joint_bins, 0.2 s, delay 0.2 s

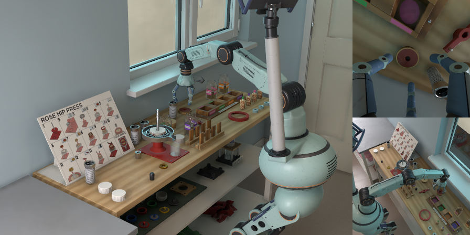R joints 16 57 46 3 69 -105, 632 -184 80, -1 0 -100, 2 100 0, 89, tips 0 -52 146, 45 26 146, -45 26 147. Torso joints 240. Base. Camera -809 1884 1041, 54 -74 -39, -81 -59 1

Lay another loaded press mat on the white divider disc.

128 131 127 128 127 128 160 128 128 128 128 128 128 128 128 128 128 128 128 128
